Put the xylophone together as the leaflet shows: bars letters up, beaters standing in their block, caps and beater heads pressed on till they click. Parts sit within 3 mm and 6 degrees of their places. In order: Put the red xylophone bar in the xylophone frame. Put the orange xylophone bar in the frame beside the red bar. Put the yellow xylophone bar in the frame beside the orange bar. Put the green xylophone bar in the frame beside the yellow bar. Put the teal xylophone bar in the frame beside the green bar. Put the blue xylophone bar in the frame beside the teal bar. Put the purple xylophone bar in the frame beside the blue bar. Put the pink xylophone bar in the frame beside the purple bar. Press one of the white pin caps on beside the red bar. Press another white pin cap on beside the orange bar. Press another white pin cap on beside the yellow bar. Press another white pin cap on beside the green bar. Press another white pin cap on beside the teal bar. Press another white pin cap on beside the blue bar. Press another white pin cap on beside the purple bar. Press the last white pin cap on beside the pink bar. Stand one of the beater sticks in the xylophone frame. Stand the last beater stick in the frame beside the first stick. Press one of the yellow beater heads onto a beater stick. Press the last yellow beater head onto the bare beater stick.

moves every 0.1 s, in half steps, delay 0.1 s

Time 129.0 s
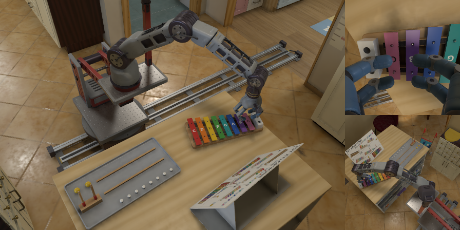C548 R590780498500600500403500476030t518477632i518523632m482523632r482478632e512682537

Rt500463516i500540516m500540516r500459516
Rt500457509i500544508m500544508r500456508
Rt500472503i500530501m500530501r500470501
Rt500484498i500515498m500515498r500485498
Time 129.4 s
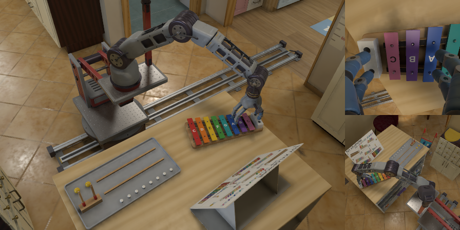C548 R590780498500600500403500476121t518432648i518569648m482569647r482431647e512682537

Rm500505499r500495499
Rt500496499i500501500
R498500498t500504500i500498500m500498500r500502500
R487500490t500510500i500494500m500494500r500506500
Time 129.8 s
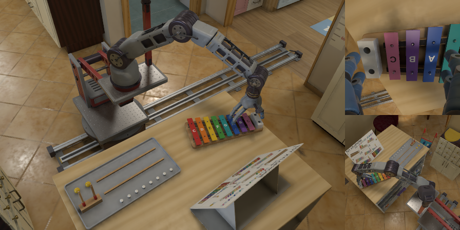C548 R590780497500600500403500476126t518429647i518572647m482572647r482428647e512682537

R472500480500498500500t500512500i500492500m500491500r500509500
R457500472500496500500t500510500i500490500m500490500r500510500
R448502467500494500500t500507500i500490500m500490500r500510500
R443500462500490500500t500505500i500490500m500490500r500510500
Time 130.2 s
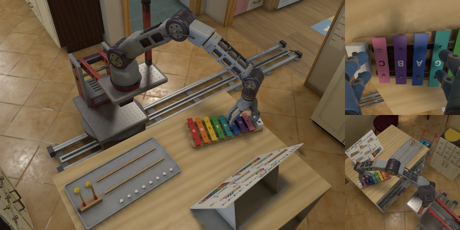C548 R582780492501600500404501474104t518442647i518561647m482561647r482439647e507678535

R439500461500488502500t500504500i500490500m500490500r500511500
R439500459500486502500t500504500i500489500m500489500r500511500
R439500459500484500500t500506500i500489500m500489500r500511500
R439500459500484500500t500507500i500489500m500489500r500511500
